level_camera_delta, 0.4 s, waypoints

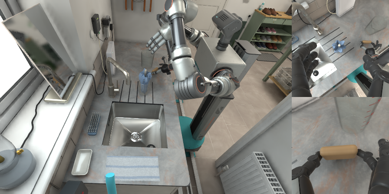R 144 736 1046, -65 60 46, 60 3 80, 74, tips 0 -50 145, 23 86 141, 0 42 146, -23 87 141. L 93 371 777, -41 85 33, 63 0 78, 103, tips 0 62 145, 23 -59 147, 0 -59 147, -23 -59 147. Base. Camera 780, 5 71 70, 100 -7 0

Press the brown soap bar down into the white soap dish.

R496463500486520501485t500516499i500494502m500478497r500494503 L500500500500500500501t500500500i500500500m500500500r500500500
